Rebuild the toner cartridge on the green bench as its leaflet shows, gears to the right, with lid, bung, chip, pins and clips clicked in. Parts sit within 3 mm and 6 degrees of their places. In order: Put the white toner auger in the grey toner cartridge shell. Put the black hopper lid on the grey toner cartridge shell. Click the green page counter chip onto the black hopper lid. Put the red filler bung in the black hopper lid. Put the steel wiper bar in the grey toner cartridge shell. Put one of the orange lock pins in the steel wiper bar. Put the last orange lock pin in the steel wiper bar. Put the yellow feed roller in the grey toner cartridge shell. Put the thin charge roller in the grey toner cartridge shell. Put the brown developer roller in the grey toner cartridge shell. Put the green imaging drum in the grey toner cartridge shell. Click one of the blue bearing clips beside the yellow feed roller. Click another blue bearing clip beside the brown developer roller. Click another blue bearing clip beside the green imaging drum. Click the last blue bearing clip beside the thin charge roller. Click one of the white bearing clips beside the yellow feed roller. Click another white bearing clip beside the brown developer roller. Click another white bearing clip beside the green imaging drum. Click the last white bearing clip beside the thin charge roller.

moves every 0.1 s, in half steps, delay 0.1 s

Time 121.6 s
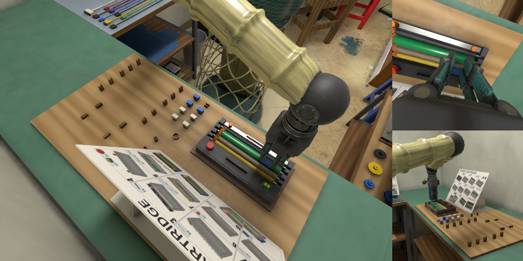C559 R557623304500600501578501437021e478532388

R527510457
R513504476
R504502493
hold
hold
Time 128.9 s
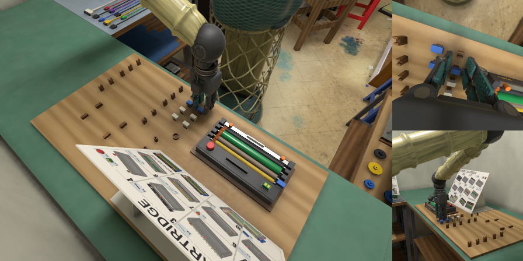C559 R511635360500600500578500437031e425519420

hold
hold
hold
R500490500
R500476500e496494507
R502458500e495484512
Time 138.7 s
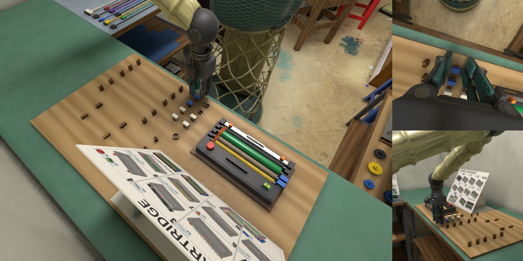C559 R508635375500600501578500437032e420514428

hold
R502502500
R500500500500500500468
R500500500
hold
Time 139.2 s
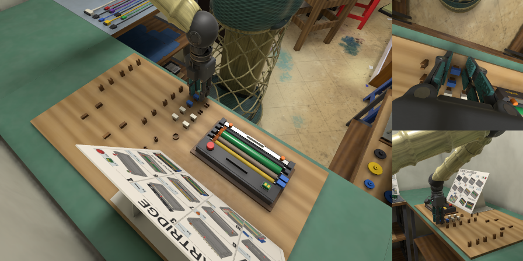C559 R508636375500600501578500437032e420514427

hold
hold
hold
R500490500e495500505
R500476500498500500500e494492510
R500458502e495478515
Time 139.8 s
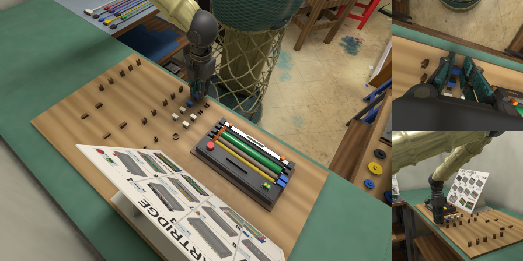C559 R508635375500600501578500437021e420514428

R504446499e500470516
R513454487
R524468472
R544486450e540500460
R558496433e554512442
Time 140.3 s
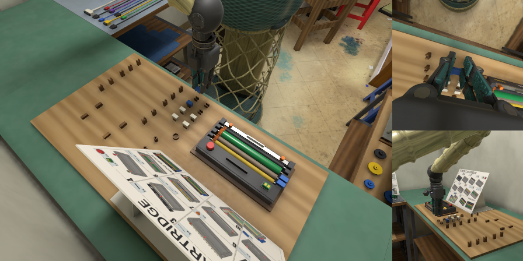C559 R510624372500600500578500437021e421508429

R568500424e563516436
R571498419e567518437
R570500422e569522438
R569500420e568522442
R569500420e571522446
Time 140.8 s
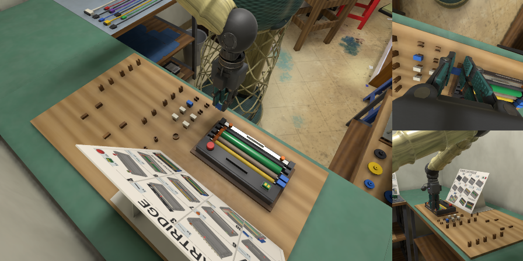C559 R528623351500600501578501437021e438513412

R569500420e574522449
R571500419e577526451
R571500419e579530452
R569502418e580532456
R569500418e583532460
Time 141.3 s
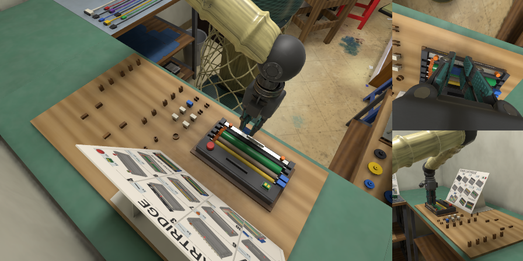C559 R547623329500600501578501437021e459520398

R569502420e586534463
R567502420e589534466
R563506427e586536471
R553510438
R533510459
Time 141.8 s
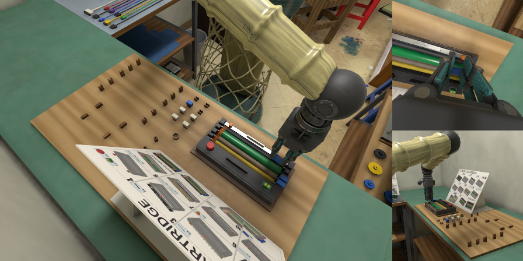C559 R565624307500600501578501437021e483530388

R515504478
R504500491
R500500498500500500500
hold
hold
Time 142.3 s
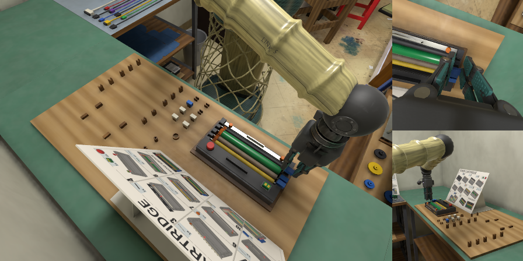C559 R570625301500600500578500437021e491533386

R500500500
R500502500
R500506500
R500506500
R500504500
R500506500
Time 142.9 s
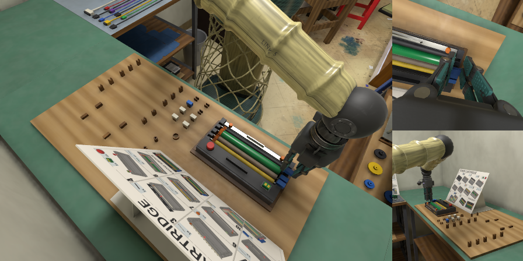C559 R570626301500600500578500437021e491534385

R502510500
R503512497
R501510498
R502510500
R500514500500500498500
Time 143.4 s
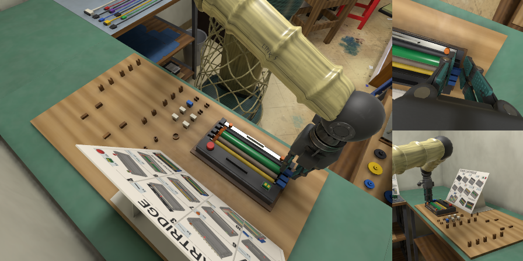C559 R570628301499600500578501437021e492535385

R500514500
R500516500
R500520500
R500526500
R500530500
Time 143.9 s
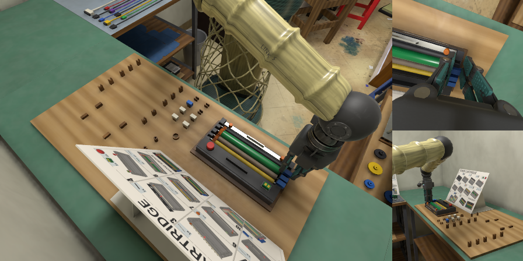C559 R570629301500600499578500437021e492535385

R500502498500500500500
R500500498502500500500
hold
hold
hold
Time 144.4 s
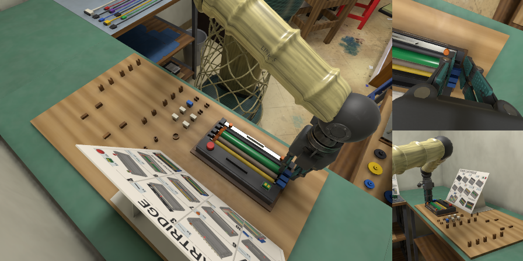C559 R570630301500600499577500437021e492535385

hold
R500500500
hold
hold
hold
R500500500500500500510
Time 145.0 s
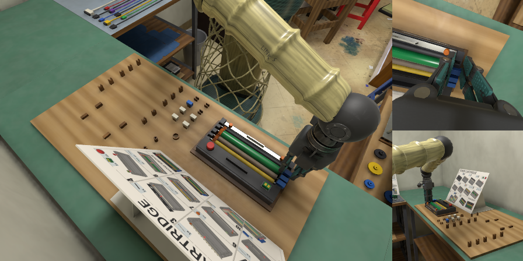C559 R570630301500600499578500437021e492535385

R500500500500500500508
hold
hold
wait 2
R500492500
R498480500502500500500
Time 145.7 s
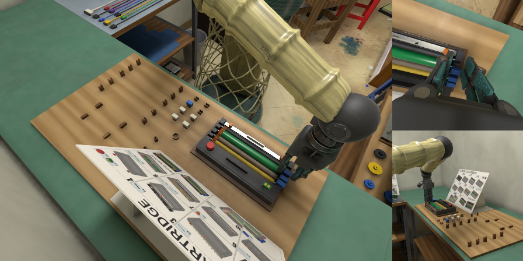C559 R570630301500600499577500437028e492535385

R495470505
R487466513500500500503
R469476534
R449490553e425468522
R432498568e408470528
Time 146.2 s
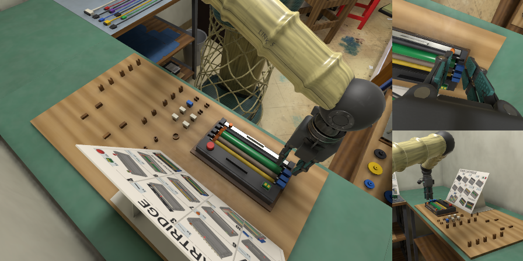C559 R567623305500600500577500437032e487528387

R424498576e401470534
R423498580502498500500
R423500580
R423500580e412470546
R420500579e411474550
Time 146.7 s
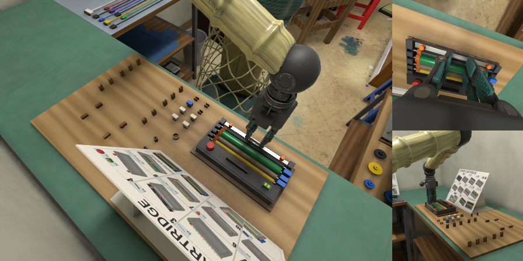C559 R547623325500600499578499438032e462519397

R420500579e418478551
R423500580e418480555
R423500580
R421504581
R420508579e425486563
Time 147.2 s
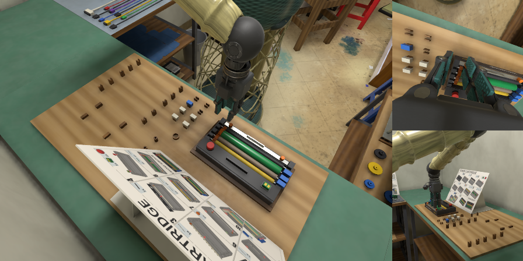C559 R526623347500600499578499437032e439512412

R422514578e425498563
R429526573e435504557
R439532562502498500500e450508547
R460524540e467506533
R478514522e483504516
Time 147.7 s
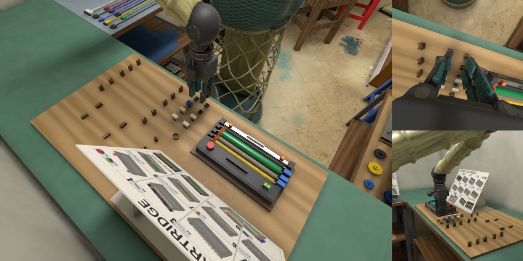C559 R507628367501600500578499438032e421510428

R492506508
hold
hold
R497504497
R494510491500502502500
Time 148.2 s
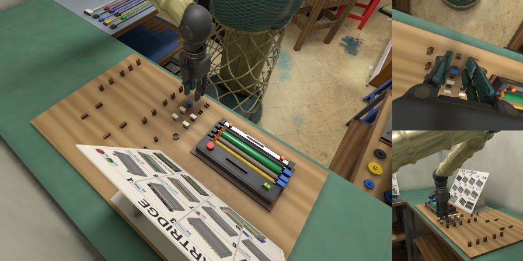C559 R504630370501600500579500438032e419511431

R493516487
R493520489
R496518493
R497514497
R500510498
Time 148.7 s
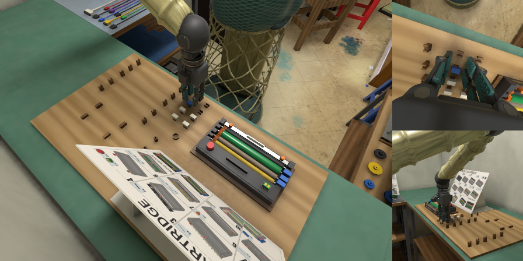C559 R502634368500600501578500437032e420513429

R500506500
R500504500
hold
hold
R502498500500502500468
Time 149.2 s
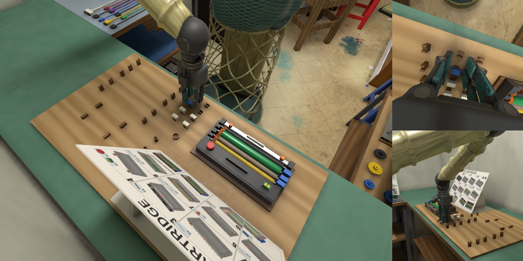C559 R502636367500600501578500437032e420514428

hold
R500500500
hold
hold
hold
R500490500e495500505
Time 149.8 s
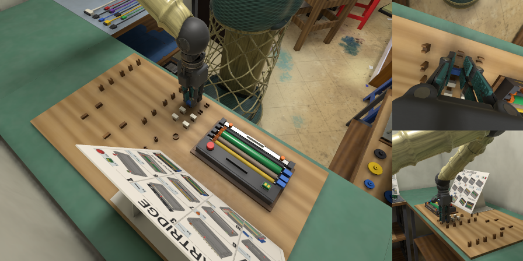C559 R502636367500600501577500437021e420514428

R500478500e492494510
R502460500e495480514
R504446499e499470515
R514452490e507474504
R528468479500498500500e521486487
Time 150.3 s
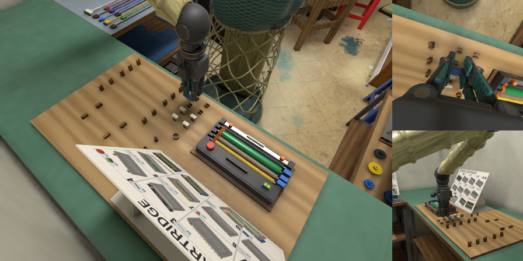C559 R502626367500600500577500437021e419510431

R548484460e540498462
R565494443e554508444
R577500434e566512433
R581502433e570514434
R580500431e571516438
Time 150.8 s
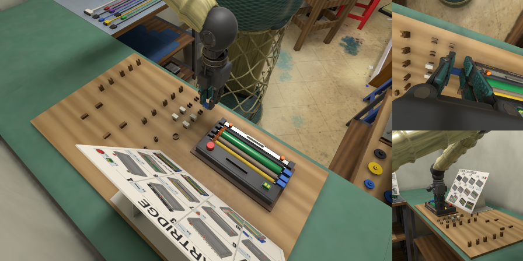C559 R518623353500600501578501437021e431510419

R580500431e572520441
R580500431e573520445
R580500431e576522449
R580500431e577522453
R580500431e580526454
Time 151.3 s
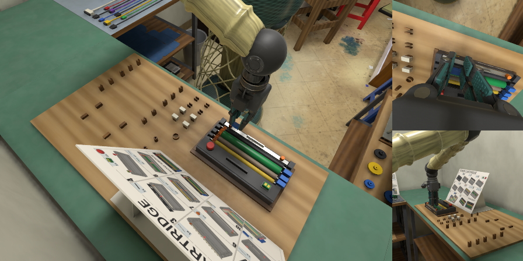C559 R539623334500600501578501437021e451515403

R580498431e582524458
R579500434e583530460
R578502432e586532463
R578504432e589534466
R571506438e584534472
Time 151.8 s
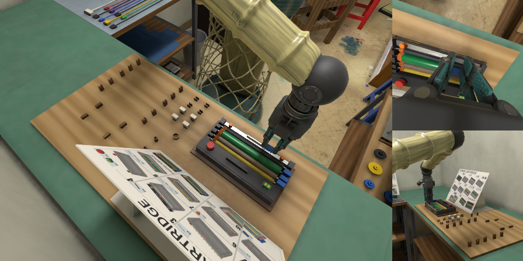C559 R561623315500600501578501438021e474524391

R560510449e573532478
R539510466
R518504481
R504500493
hold
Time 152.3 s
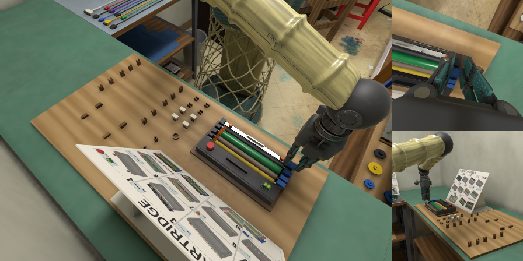C559 R573625305500600500578500437021e491531386

hold
R500502498
R500504498500502500500
R500506500
hold
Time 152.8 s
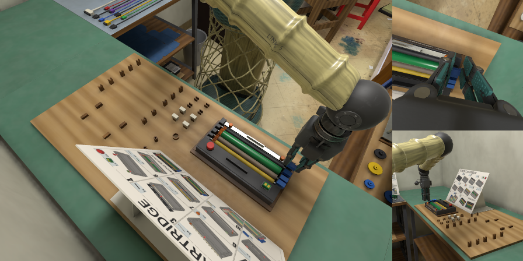C559 R573626305500600500577500437021e491531386

R502504500
R502508500
R502510500
R501510498
R501508498
